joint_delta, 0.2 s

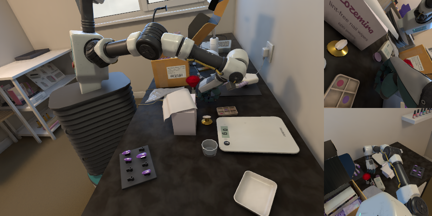R joints -44 119 48 -17 98 -4, 432 -534 759, 17 16 -97, -71 70 -1, 0, tips 18 38 106, 19 52 108, 7 45 63, -10 43 56, -22 41 51. Torso joints 137. Base. Camera -5 -1057 1195, 31 78 -55, 87 -46 -16

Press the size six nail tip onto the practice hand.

R510466508546493447500t501504498i501496497m500500501r500499500l501500501 B500500500
